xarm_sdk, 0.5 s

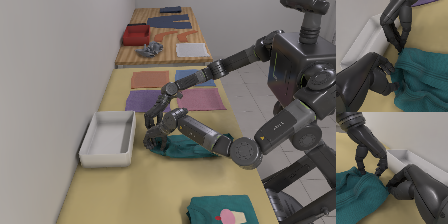R 594 -68 44, 0 47 -89, 79 55 29, 0, tips 14 48 123, 22 54 127, 5 47 124, -13 47 122, -27 49 109. L 581 25 32, 0 0 -100, -81 58 0, 28, tips 15 -25 125, 21 -68 125, 4 -68 126, -12 -69 121, -28 -71 109. Base. Camera 535 998 823, 0 -85 -53, -100 2 -3
right.set_servo_cartesian([593.8, -68.4, 44.1, 161.8, -21.3, 131.6])
right.set_gripper_position(0)
right.move_thumb(14.5, 47.9, 122.8)
right.move_index(21.9, 54.0, 126.6)
right.move_middle(5.4, 47.2, 124.0)
right.move_ring(-12.7, 47.2, 121.6)
right.move_little(-27.1, 49.2, 109.4)
left.set_servo_cartesian([580.9, 25.3, 32.2, -180.0, 0.1, -125.8])
left.set_gripper_position(247)
left.move_thumb(15.4, -25.2, 124.8)
left.move_index(20.7, -67.8, 125.3)
left.move_middle(3.8, -68.4, 125.6)
left.move_ring(-12.4, -69.2, 121.4)
left.move_little(-27.7, -71.2, 109.1)
base.move(0.0, 0.0, 0.0)

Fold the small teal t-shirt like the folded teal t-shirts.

right.set_servo_cartesian([593.5, -67.8, 43.8, 161.6, -21.7, 131.7])
right.set_gripper_position(3)
right.move_thumb(19.9, 79.5, 103.9)
right.move_index(19.1, 29.5, 115.3)
right.move_middle(4.7, 39.6, 119.3)
right.move_little(-27.0, 49.2, 109.4)
left.set_servo_cartesian([581.8, 25.3, 23.7, -179.9, 0.2, -125.8])
left.move_thumb(15.5, -24.9, 124.9)
left.move_index(20.7, -68.0, 125.3)
left.move_middle(3.8, -68.6, 125.7)
left.move_ring(-12.4, -69.1, 121.4)
left.move_little(-27.6, -71.0, 109.1)
base.move(0.1, 0.0, 0.0)
